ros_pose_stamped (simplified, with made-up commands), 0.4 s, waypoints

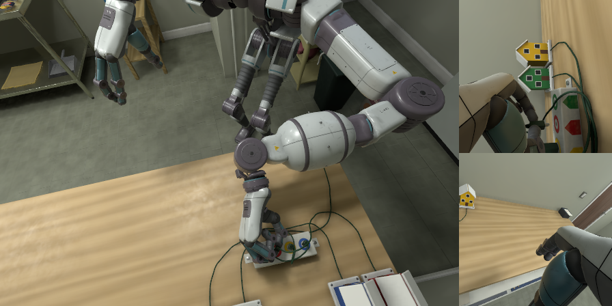R 661 26 1172, 0 0 -100, 100 0 0, 119, tips 21 -14 152, 30 130 154, 6 130 155. L 794 523 936, 9 82 -57, -99 1 -16, 0, tips 25 -42 133, 27 -69 137, 9 -56 78. Base. Camera 878 494 1540, -37 -34 -87, -55 83 -9
right_pose: {position: {x: 0.6610, y: 0.0262, z: 1.1721}, orientation: {x: -0.707, y: -0.707, z: 0.000, w: 0.000}}
right_gripper: {position: 0.1190}
right_thumb: {thumb_x: 0.0213, thumb_y: -0.0136, thumb_z: 0.1519}
right_index: {index_x: 0.0300, index_y: 0.1296, index_z: 0.1536}
right_middle: {middle_x: 0.0057, middle_y: 0.1302, middle_z: 0.1545}
left_pose: {position: {x: 0.7940, y: 0.5226, z: 0.9357}, orientation: {x: -0.649, y: 0.601, z: 0.275, w: 0.376}}
left_gripper: {position: 0.0003}
left_thumb: {thumb_x: 0.0246, thumb_y: -0.0419, thumb_z: 0.1332}
left_index: {index_x: 0.0275, index_y: -0.0692, index_z: 0.1366}
left_middle: {middle_x: 0.0090, middle_y: -0.0561, middle_z: 0.0776}
base: {forward: 0.0000, left: 0.0000, turn_left: 0.000}

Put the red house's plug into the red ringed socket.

right_pose: {position: {x: 0.6611, y: 0.0262, z: 1.1720}, orientation: {x: -0.707, y: -0.707, z: 0.000, w: 0.000}}
right_thumb: {thumb_x: 0.0212, thumb_y: -0.0135, thumb_z: 0.1519}
left_pose: {position: {x: 0.7938, y: 0.5229, z: 0.9328}, orientation: {x: -0.650, y: 0.601, z: 0.273, w: 0.377}}
left_gripper: {position: 0.0005}
left_thumb: {thumb_x: 0.0276, thumb_y: -0.0549, thumb_z: 0.1272}
left_index: {index_x: 0.0305, index_y: -0.0542, index_z: 0.1276}
left_middle: {middle_x: 0.0090, middle_y: -0.0565, middle_z: 0.0763}
base: {forward: 0.0002, left: 0.0000, turn_left: 0.000}
